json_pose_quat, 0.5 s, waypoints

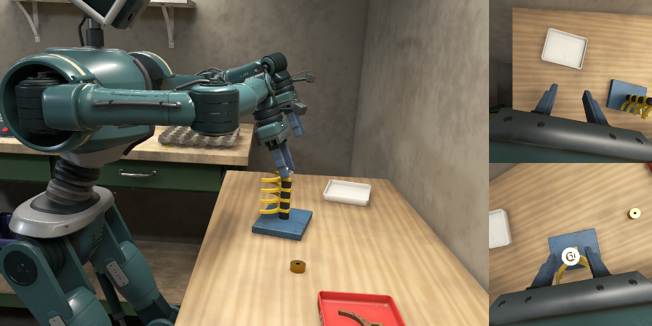R 474 79 146, 38 -4 -92, -13 -99 -1, 54. L 487 340 194, 43 -6 -90, -12 -99 0, 48. Base. Camera 539 -948 441, -16 95 -27, 98 17 4
{"right": {"position": [0.474, 0.079, 0.146], "rotation": [0.009, 0.979, -0.063, 0.194], "gripper": 0.054}, "left": {"position": [0.487, 0.340, 0.194], "rotation": [0.015, 0.974, -0.060, 0.220], "gripper": 0.048}, "base": [0.000, 0.000, 0.000]}

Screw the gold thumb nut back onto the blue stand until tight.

{"right": {"position": [0.481, 0.046, 0.178], "rotation": [-0.005, 0.984, 0.020, 0.176]}, "left": {"rotation": [0.014, 0.973, -0.066, 0.219]}}
